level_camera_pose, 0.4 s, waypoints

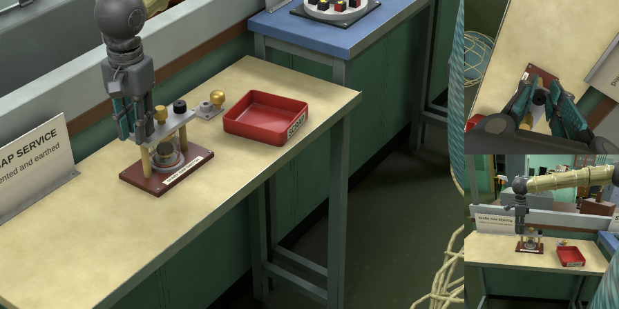R -224 784 1212, -1 100 -1, -89 0 46, 24. Base. Camera 918, -3 58 82, 100 6 0
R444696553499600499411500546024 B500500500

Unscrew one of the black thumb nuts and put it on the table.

R447696553499600499407499462000
